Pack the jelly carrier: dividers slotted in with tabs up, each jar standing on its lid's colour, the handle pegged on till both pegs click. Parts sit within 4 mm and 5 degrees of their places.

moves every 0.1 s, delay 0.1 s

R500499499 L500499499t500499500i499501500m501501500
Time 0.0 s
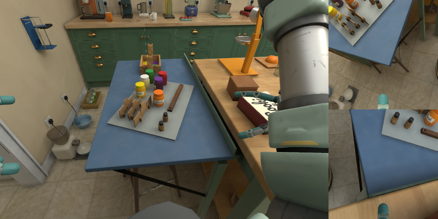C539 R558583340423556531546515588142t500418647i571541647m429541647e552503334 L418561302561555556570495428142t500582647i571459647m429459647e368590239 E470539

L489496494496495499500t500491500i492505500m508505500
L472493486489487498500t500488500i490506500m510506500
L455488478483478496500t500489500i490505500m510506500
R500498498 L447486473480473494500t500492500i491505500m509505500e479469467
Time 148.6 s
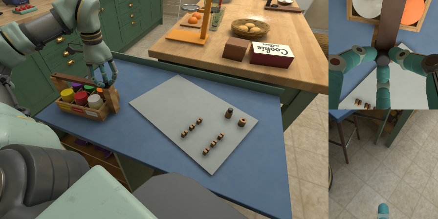C546 R622580215499556583598515491142t500418647i571541647m429541647e614501218 L442590375500600500462500593017t500516647i515491647m487492646e390549331 E538546

L500494499
hold
hold
hold
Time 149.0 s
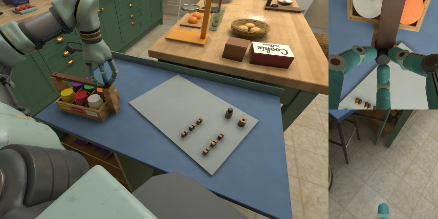C546 R622580215499556583598515491142t500418647i571541647m429541647e614501218 L442589375500600500462500593017t500516647i515491647m487492646e390549331 E538546

hold
L500497499t500499500i499501499m501500500
Lt500501500i499500500m499500500
L500495499t500502500i501499500m498499500
L501494498t500503500i503498500m497498500
L508488498t500504500i504498500m496498500
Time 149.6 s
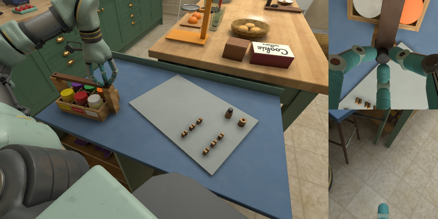C546 R622580215499556583598515491142t500418647i571541647m429541647e614501218 L442588375500600500462500593018t500517647i516491648m486492646e390548332 E538546

L519483497t500507500i506497500m494496501
L538481495501500500500t500505499m495497500
L556484493504500500500i502499499e530478524
L570490491510501499500e533478525
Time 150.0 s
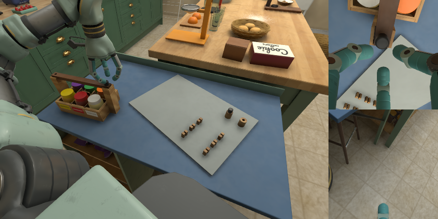C546 R622580215499556583598515491142t500418647i571541647m429541647e614501218 L448584374500600500462500593030t500523647i520488647m481489647e394546334 E538546

L577495490516501497500
L578498489522501493500
L578499488524500490500
L578499489524500487500
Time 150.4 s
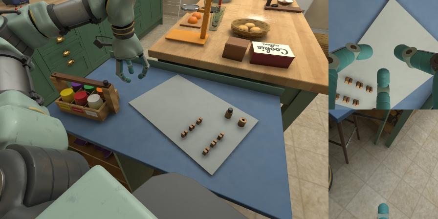C546 R622580215499556583598515491142t500418647i571541647m429541647e614501218 L476582371504598520463483591032t500524646i521488647m479488646e408538345 E538546

L578499490521501485500
L579500491515502485500
L578500491508502486500
L578499491502502488500
